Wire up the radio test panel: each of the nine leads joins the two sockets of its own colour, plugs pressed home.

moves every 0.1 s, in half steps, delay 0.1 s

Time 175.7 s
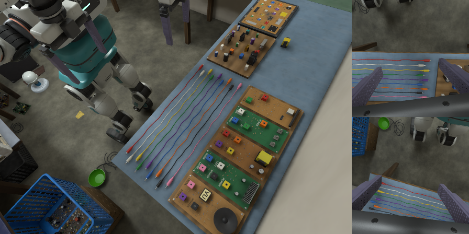C562 R421609355500600500548500588128e363554310 L492624407500600500547500588128e482568481

hold
B500500494
B500500479
L500500498 B500500463
B500500455
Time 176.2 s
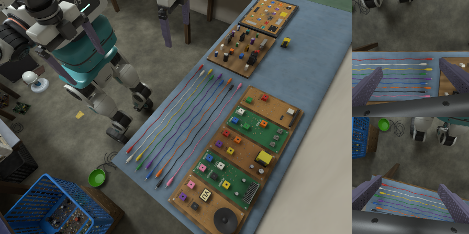C562 R418609354500600500551500586128e360554310 L491624402500600500551500586128e483568478

R498500499 B500500459
B500500475
B504500492
R502500501 B514500501
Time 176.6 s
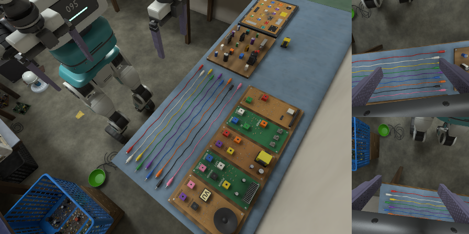C562 R409609349500600500560500580128e345554312 L487624390500600500559500581128e488568464

B529500502
R505502497 B543500500
B553500499
L502502500 B557500499
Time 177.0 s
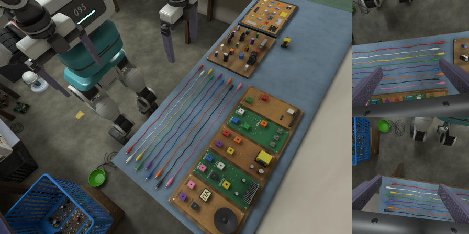C562 R421608341500600500559500581128e355554306 L498624382500600500559500581128e497567458

B557500500
B552500500
B542500500
B529500500
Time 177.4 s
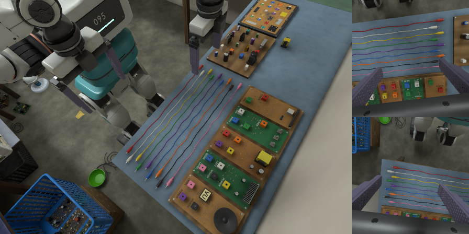C562 R441609326500600500559500580128e375554291 L518624367500600500559500581128e517568443

B514500500
hold
hold
hold
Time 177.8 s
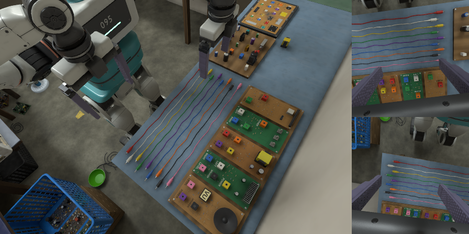C562 R445609323500600500559500580128e381554286 L522624364500600500559500581128e523568439

hold
hold
hold
hold
R500508500e500506500 L500508500e500506500
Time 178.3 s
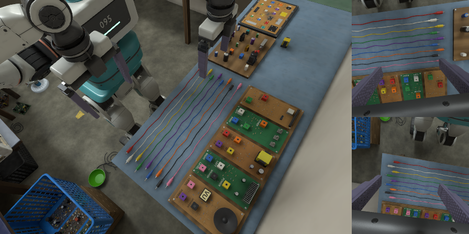C562 R445609324500600500559500581128e381554287 L522624365500600500559500581128e523568439

R500522500e500522500 L500522500e500522500
R500536500e500536500 L500536500e500536500
R500540500e500542500 L500540500e500542500
R500536500e500538500 L500536500e500538500
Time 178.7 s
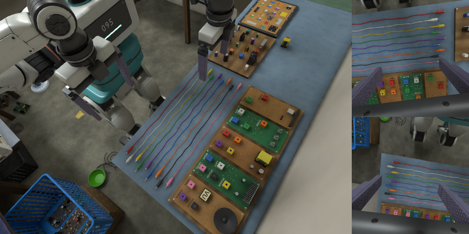C562 R445613323500600500559500581128e381558286 L522629364500600500559500581128e523572439

R500524500e500526500 L500524500e500526500
R500508500
hold
hold
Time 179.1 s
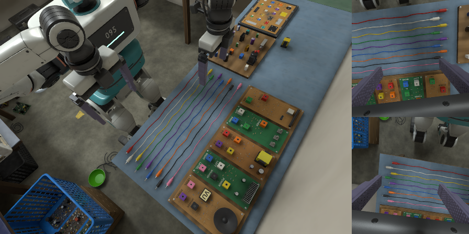C562 R445618323500600500559500580128e381564287 L522634364500600500559500581128e523578439

hold
R512512481494512500460 L513508511501488496460
R521522462489524499460 L526516522501476489460
R527528452487532497460 L532520527501470487460
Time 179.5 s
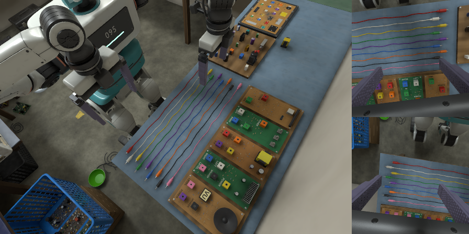C562 R446619322500600498562501578128e381564287 L523635365502600501556499583128e523578440

R526528450485534498500 L532520529502468485460
R526528450485534498460e516494504 L532520529502466485460
R527528452485534498460e518492506 L532520529502466485460
R527526452485534498460e522494505 L532520529502468485460
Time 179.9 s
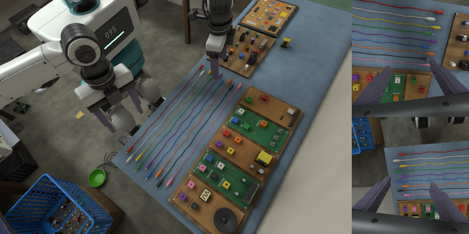C562 R452625311500599488580507560088e384564287 L530639372512599503534493594086e524578444

R526526450485532498460 L532520529502468485460
R526528450483532496460 L532520527502468485471
R525528452483534496462 L532522529502466485500
R525528452485534498500 L532522529502466485500
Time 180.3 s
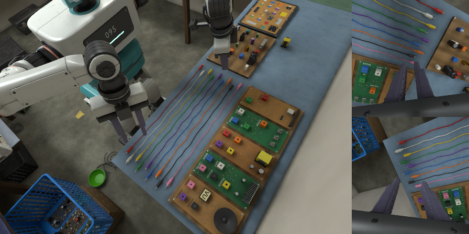C562 R457631300497597477592512537048e390563288 L537643378522597509509489599017e524578447

R525528452485534498500 L530522529502468485500
R522536457485534498500 L527526526502468485500
R520542464485532498500 L524532521502468485500e500502492
R515550471485532498500e542506510 L519536516503468487500
